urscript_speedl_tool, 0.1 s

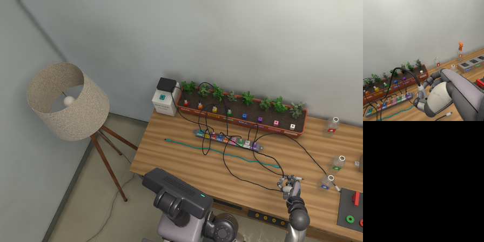R 228 1298 354, -58 49 65, 80 16 58, 3, tips 15 28 90, 15 49 92, 5 38 52, -8 36 46. Base. Camera 2460, -13 89 45, 99 15 0

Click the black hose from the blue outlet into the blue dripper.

speedl(in_tool([0.000, 0.000, 0.000, 0.00, 0.00, 0.00]), a=5)
rq_move(255)
set_thumb([0.000, 0.000, 0.000])
set_index([0.000, 0.000, 0.000])
set_middle([0.000, 0.000, 0.000])
set_ring([0.000, 0.000, 0.000])
set_base([0.000, 0.000, 0.00])
